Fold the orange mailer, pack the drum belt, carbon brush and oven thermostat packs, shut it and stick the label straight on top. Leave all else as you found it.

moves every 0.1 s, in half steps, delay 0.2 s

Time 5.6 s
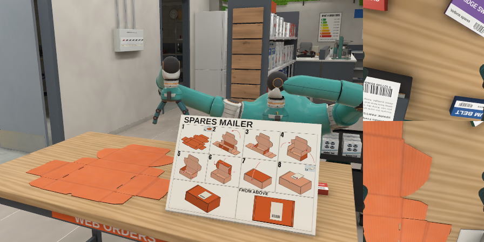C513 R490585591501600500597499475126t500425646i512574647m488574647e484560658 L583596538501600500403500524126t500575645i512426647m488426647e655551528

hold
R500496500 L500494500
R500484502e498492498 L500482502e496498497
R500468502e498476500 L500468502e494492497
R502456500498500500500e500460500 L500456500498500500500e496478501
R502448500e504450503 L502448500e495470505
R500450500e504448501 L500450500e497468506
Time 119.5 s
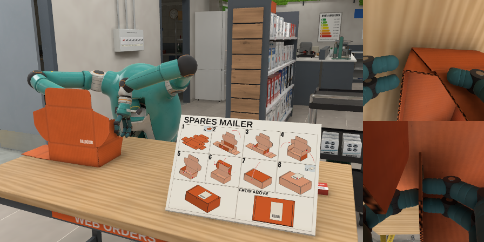C513 R361619605482591462592502461000t500490629i512505631m488504631e319548677 L433606609490591460476459412050t500533631i512467632m488467632e506528609

L483508483
L483506481m500501500
Rt500518487i500486489m500485492 L483504481
L483504481502502498500
L486504487
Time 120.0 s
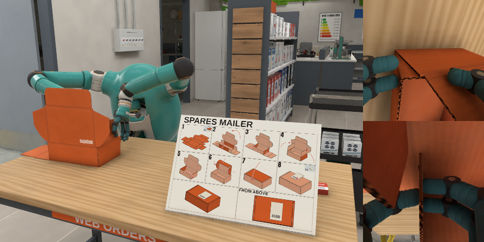C513 R361619605482591462592502461000t500490629i512505631m488504631e319548677 L430607605487585449478447418050t500534630i512467632m488466632e502531607

Lt500502502
hold
hold
L490502498m500502499
R502520500 L484502499t500502501
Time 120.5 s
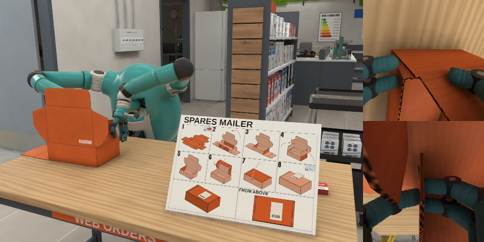C513 R361619605482591463592502460000t500490629i512506631m488504631e319548677 L429608604487585450478448417051t500534631i512467632m488466632e502531607

R502522500 L475502501504504499500
R502524502i500485490m500484489 L471504503507504497500
L471508505509508498500e482500499
L472512507515516497500e487498502
L474516507521522494500m500502500
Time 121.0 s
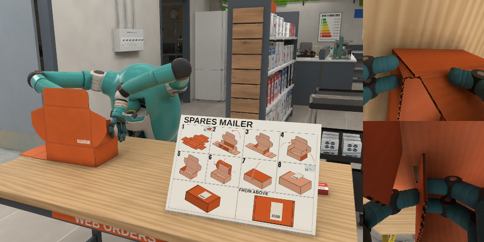C513 R360619605481591462591502460000t500489629i512506631m488503631e319549677 L427608604488586451478450416051t500534631i512467632m488466632e500531607

L476522508527530489500t500501503
L478526510529534487500m500501500
L480526510522526490500t500500506m500499501
hold
hold
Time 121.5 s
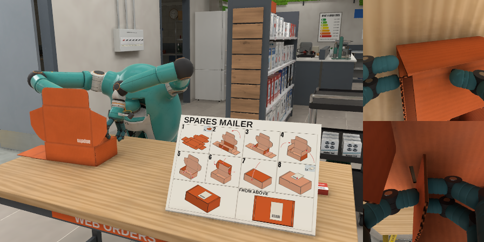C513 R360619605481591462591502459000t500488629i512506631m488502631e318549677 L423609606485594470460466415051t500535628i512467632m488468632e502531607

hold
Lt500499507
L499524504
R503522505 L495520505507500495500
R499522506 L491516506507498497500t500500507
R497522507 L486514508505498497500
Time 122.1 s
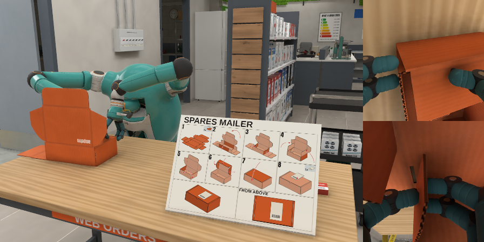C513 R360619605481591462591502460000t500488629i512506631m488502631e318549677 L423608606485594470458467415051t500535630i512467632m488467633e501531607

R495522507 L486514510505500497500t500499505
R493522507 L486518508
R491522506 L487522506509502496500t500498502
R491522506 L491526504514502492500t500498501
R489522506 L497530504518502491500t500498500
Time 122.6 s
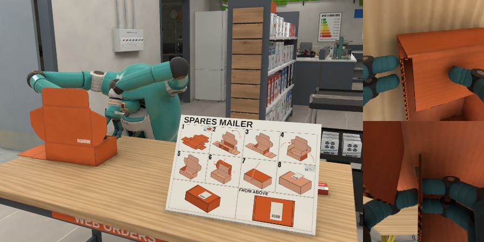C513 R358619606482591462592502461000t500488629i512504631m488502630e317549679 L420607608486594469461466414052t500535634i512467632m488467633e497530607

L502526502
Lt500497499
Lt500498499
Lt500498498
hold
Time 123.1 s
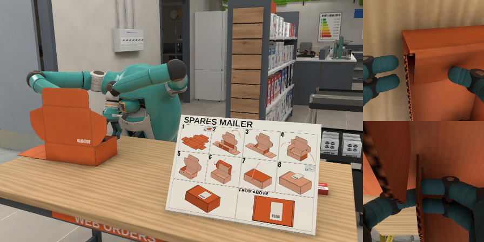C513 R357619607483591462592502462000t500489629i512504630m488504630e316549680 L419610609489597476459474413051t500535634i512467632m488467633e495532606

Lt500497498
Lt500497498
Ri500488492
hold
hold
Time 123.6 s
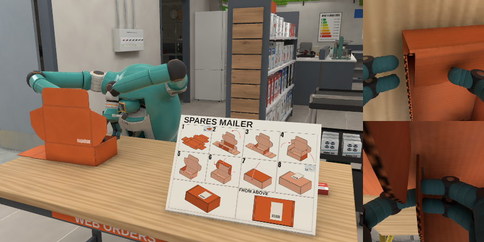C513 R357619607483591462592502462000t500489629i512504630m488504630e316549680 L419611609489597477459475413050t500534631i512467632m488467633e495533606

L510500500521512488500
L514492503537526476500
L514490499540534473500t500499500
L513492496536540472500
L512494492532544471500
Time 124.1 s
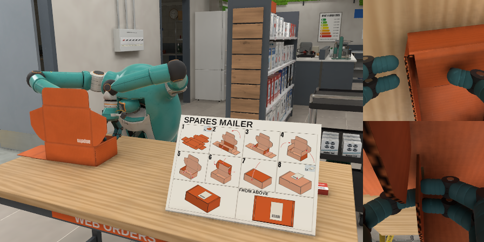C513 R357619607483591462592502462000t500489629i512504630m488504630e316549680 L420609610496599490449490414050t500533630i512467632m488467633e494533606

L509494485528546473500
L507496483523548476500t500500501
L508500481517550483500
L508502481510554492500e475500503
L506504479502558498500t500502502e493496503
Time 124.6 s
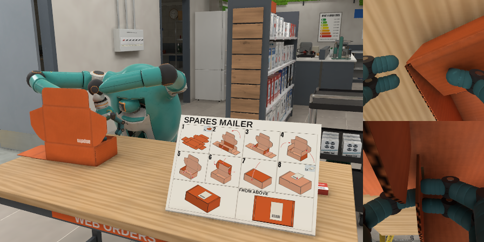C513 R357619607483591462592502462000t500489629i512504630m488504630e316549680 L423606608522597513421526444048t500532630i512467632m488467633e483537606

L506506477502558502500t500503502
L504508476503556507500
L502510476503552519500t500504502
L502514476504548531500
L500516476504548535500t500504502
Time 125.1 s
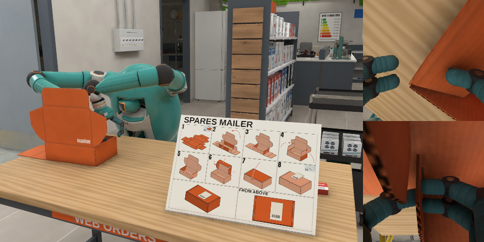C513 R357619607483591462592502462000t500489629i512504630m488504630e316549680 L424606603528596503404528492049t500532630i512467632m488467633e481538606

L499516473499546536500
L491516460487534538500
L484514446474522542500
L478514441467516545500t500499500
L477512441465512544500e566522506
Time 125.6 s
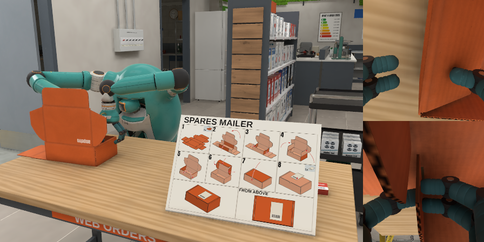C513 R357619607483591462592502462000t500489629i512504630m488504630e316549681 L422609596495600495405497532053t500537632i512467632m488467633e499542604

L478512443466510542500t500498500e553522508
L480514454471510537500t500497500
L479516484479508525500t500497499
L481526513488502508500t500497499
L483532515487492492500t500497499
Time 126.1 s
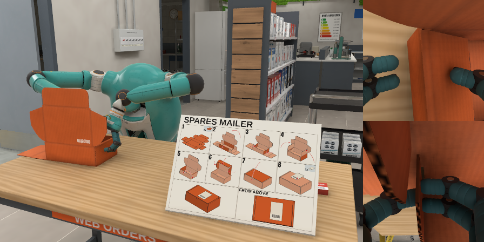C513 R357619607483591462592502462000t500489629i512504630m488504630e317548680 L415611581455584469417473548053t500536632i512467632m488467633e514548606

L489538506484484479500
L493540497482480474500
L495538493482482476500
L499524496488488486500
hold
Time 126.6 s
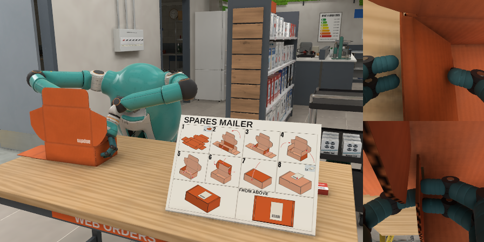C513 R357619607483591462592502462000t500489629i512504630m488504630e317548680 L411619583465582455411487544050t500534631i512467632m488467633e504553604

L500502498
Lt500499500
Lt500500501i500504498m500504498
Li500505498m500505498
hold
Li500505500m500505500
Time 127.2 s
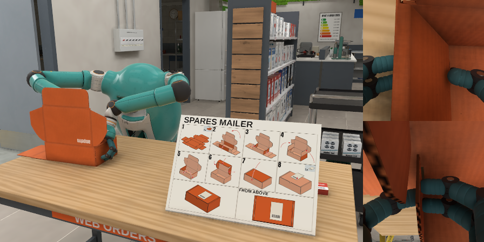C513 R357619607483591462592502462000t500489629i512504630m488504630e317548680 L411621582473581449408494540050t500534631i512468632m488468632e499554603

Li500505500m500505500
Lt500496498i500502499m500502499
Lt500487496i500507497m500507497
Lt500480492i500512495m500512494
Lt500481492i500514494m500515493
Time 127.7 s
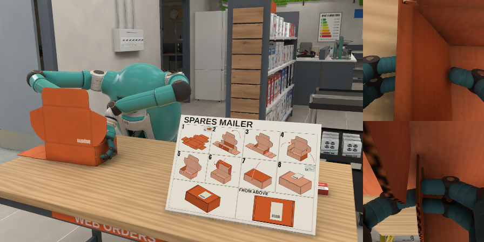C513 R357619607483591462592502462000t500489629i512504630m488504630e317548680 L412621582473581449408494540045t500535632i512473631m488473631e499554603

L496502499i500516494m500516494
L496500501t500492497i500516494m500516494
L498500502
L498500500500502502500t500490496i500516493m500517493
L498502500t500489496i500516493
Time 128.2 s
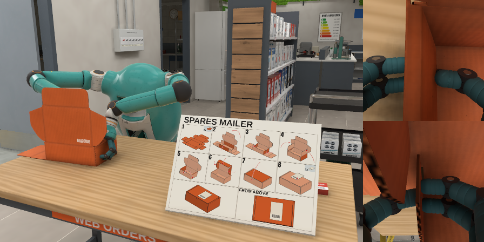C513 R357619607482591462592502461000t500489629i512504630m488504630e316548681 L412622582473582449408494539024t500520627i512479629m488479629e500554603

L498502498500502500500
L500502498t500488495
L501504496
L503504496500500500500
L503504496
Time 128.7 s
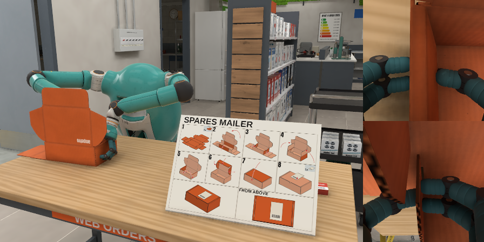C513 R357619607483591462592502461000t500489629i512504630m488504630e316548681 L413621582471581450409493541023t500521628i512481630m488481630e501554603

L503504496t500485494i500517491m500517491
L505506495500502498500
L507506495
L507506493
hold
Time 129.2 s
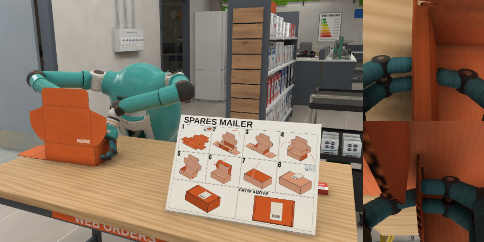C513 R357619607483591462592502461000t500489629i512504630m488504630e316548681 L413621581469581451410491542022t500521629i512483630m488483630e503554604

L505508493498498498500
hold
hold
hold
hold
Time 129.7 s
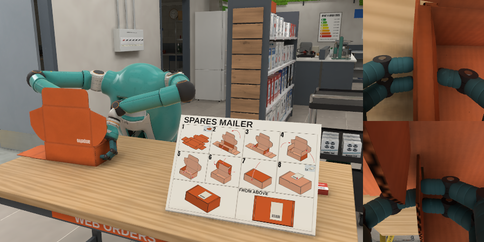C513 R357619607483591462592502461000t500489629i512504630m488504630e316548681 L414621581469581451410491542021t500521629i512484630m488484630e504554604

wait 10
L505506495505506505500
L505504495510512514500t500485494i500515489
L505504495511514516500
L503502496511514516500
L501500496506510511500t500483491i500513492m500513492
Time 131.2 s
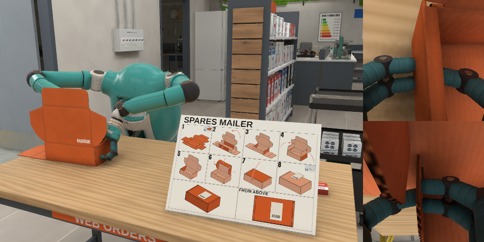C513 R357619607483591462592502461000t500489629i512504630m488504630e316548680 L414621581460581457413482546020t500522630i512485629m488485629e508555604

hold
hold
hold
hold
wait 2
L498500500501498496500t500490495i500506497m500506497
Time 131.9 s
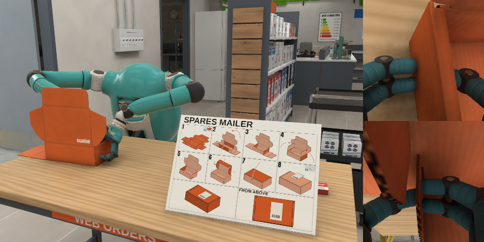C513 R357619607483591462592502461000t500489629i512504630m488504630e316548681 L414621581453580462417475550021t500523631i512486628m488486629e514556605

L496500501501496492500t500501500i500501500m500501500e481486494
L494500501502496490500t500502500i500499500m500499500
L491500502502496488500t500503500i500497500m500497500
L491502502502496488500t500504500i500496500m500496500
L491502502502494488500t500505499i500494500m500493500
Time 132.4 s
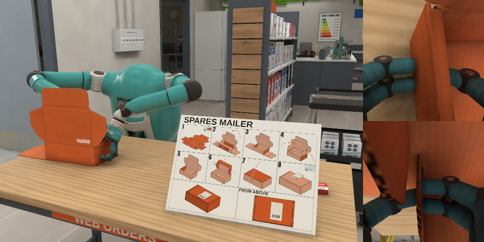C513 R357619607482591462592502461000t500489629i512504630m488504630e316549681 L414621581458582461415479548023t500524631i512485628m488485629e510554605

L498506512509494483500t500503498i500493501m500493500
L504512523517494477500t500501499i500493502m500493501
L509512526519494473500i500503500m500504499
L509512526522494471500t500491498i500511497m500512496
L509512526522494471500t500484494i500517493m500518493
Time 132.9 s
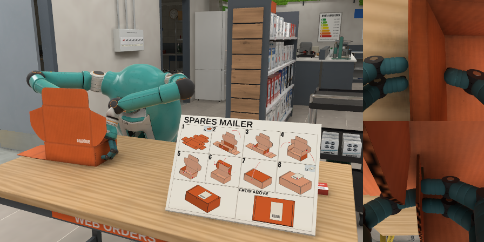C513 R357619607482591462592502461000t500489629i512504630m488504630e316549681 L414622584473590465410489542037t500530630i512476629m488476630e502551603

L507512526519494475500t500487496i500513495m500513495
L503506517511496484500t500491495i500511498m500511498
Lt500495497i500508500m500507499
Lt500498498i500505501m500505500
Lt500496498i500505500m500505499
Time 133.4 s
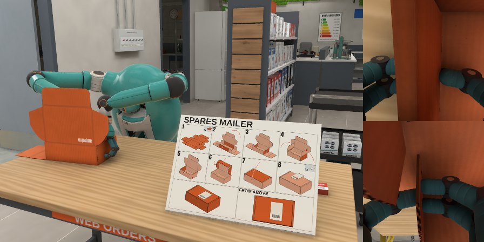C513 R357619607482591462592502461000t500489629i512504630m488504630e316549681 L416624591495598480407503536024t500525629i512483628m488484629e492550603

Lt500490495i500509497m500509496
Lt500484492i500513494m500513493
L500508502
L502508500502502500500t500481491i500517493m500516492
L502508500502502502500m500516493
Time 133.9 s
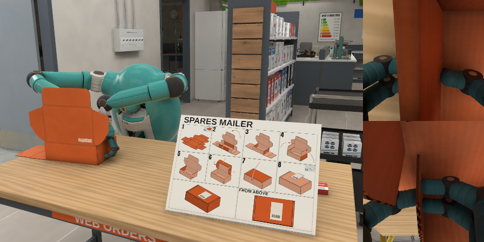C513 R357619607482591462592502461000t500489629i512504630m488504630e316549681 L417624591496598481407503536022t500525628i512485629m488486630e492550603

L500506500t500484492i500516494
L498506502500502502500t500486494i500515495m500514494
L498504500500502502500i500514495m500513494
L498506498502502502500t500489496m500514494
L500508498502502502500t500489495i500514493m500513493
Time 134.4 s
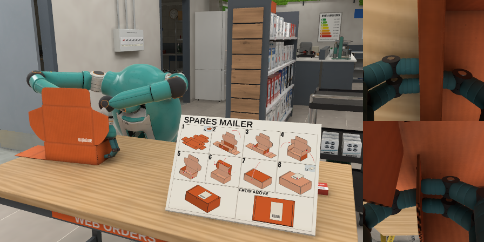C513 R356619607482591462592502461000t500489629i512504630m488504630e316549681 L418625591495598481407502536006t500515626i512492628m488493628e494550603

Lm500513492
hold
L498508498
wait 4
L498512498496496497500
L498518498490488490500
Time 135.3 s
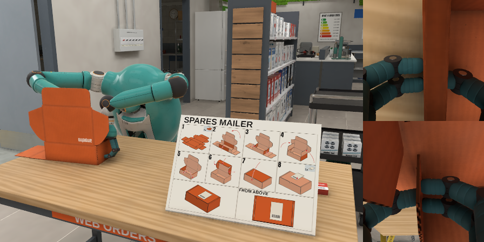C513 R356619607482591462592502461000t500489629i512504630m488504630e316549681 L419624591494598482407501536005t500516627i512493629m488495629e495550603

L498524498490486488500
L498528498
L500532498t500488493m500513493
L500534498500500498500
L500534498
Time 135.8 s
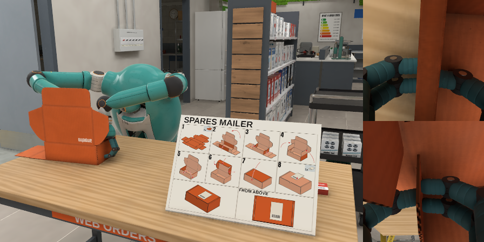C513 R356619607482591462592502461000t500489629i512504630m488504630e316549681 L419625591501597476404508529005t500515626i512494629m488494628e491550603

L500534498
L500534498
L500534498
L500534498
hold
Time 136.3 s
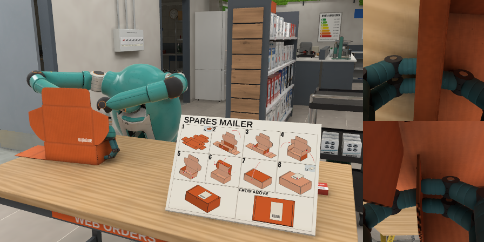C513 R356619607482591462592502461000t500489629i512504630m488504630e316549681 L419626590501597475404508528005t500516625i512494628m488494628e490550603

hold
Lt500489495i500511494m500512494
L500534498t500491497i500510496m500511496
L500538498498500498500t500492498i500509496m500509496
L500540498493498495500t500493499i500508497m500509497
L500540498488496490500t500494499i500507497m500508497
L500540500482496486500
L500540500480496488500m500507497
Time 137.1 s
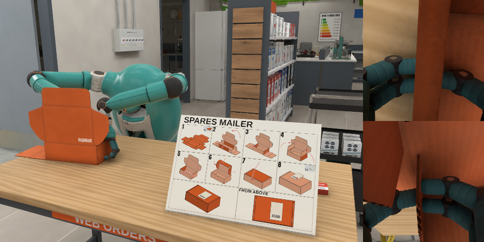C513 R356619607482591462592502461000t500489629i512504630m488504630e316549681 L419626590501597474404509528005t500516626i512494628m488494629e490550603

L502538498485498491500t500495499i500507497
L502538498
hold
Lt500497501m500508498
L504540499
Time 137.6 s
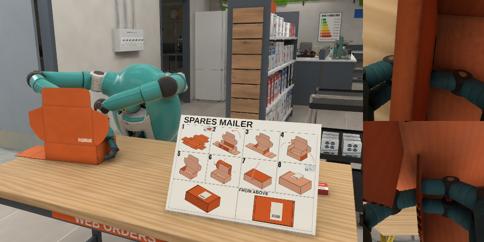C513 R356619607482591462592502461000t500489629i512504630m488504630e316549681 L418626590508593464405517524005t500515624i512492629m488493628e485550604

Li500507497
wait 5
L503540496494500499500
L501538494489500502500
L500538490485500503500
L498536487483502505500
L497536485482502507500
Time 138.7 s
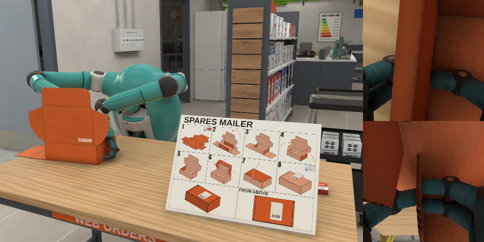C513 R356619607482591462592502461000t500489629i512504630m488504630e316549681 L418626590507592462404517524005t500514624i512492629m488492628e485550604

L495536481482502509500
L494534479482502511500
L494534479482504511500
L494534479484504511500
L495536481
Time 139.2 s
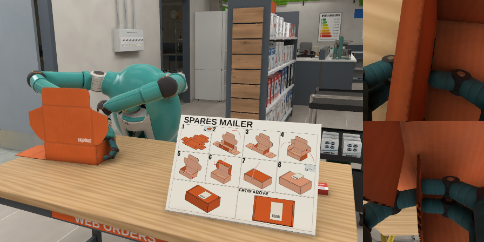C513 R356619607482591462592502461000t500489629i512504630m488504630e316549681 L417626589503587451404516522006t500513624i512491630m488491627e484550604

hold
hold
hold
L497538483
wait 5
L497536483
hold
hold
L498530487495504507500i500505498m500506500
L498524489t500501500i500501500m500501500
L499518494495506507500t500502500i500499500m500499500
L501512496497506507500t500503500i500498500m500498501
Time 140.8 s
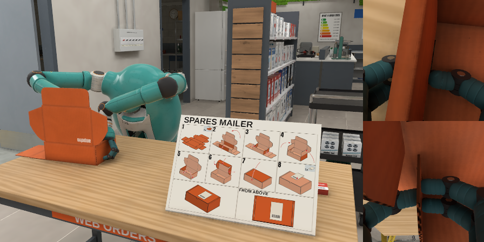C513 R356619607482591462592502461000t500489629i512504630m488504630e316549681 L417626588501585448404515522006t500513624i512491631m488490627e485550604

L502506500t500504501i500497500m500498501
L502500502497506507500t500509503i500489499m500492502
Lt500510505i500486499m500488503
L502500498t500511505i500488499m500487503
L499498494498506510500t500511506i500495500m500493502
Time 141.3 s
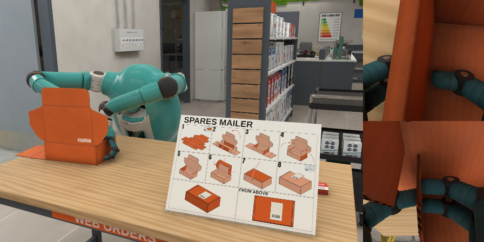C513 R356619607482591463592502461000t500489629i512504630m488504630e316549681 L417626589499585448404514524015t500517625i512486631m488486627e486550604

L496494487497508514500t500511505m500498501
L497494483497508514500t500508504i500501500
L495494485499510514500t500501500m500501500
L495492485499510516500t500495498
L495492485497508516500t500493498
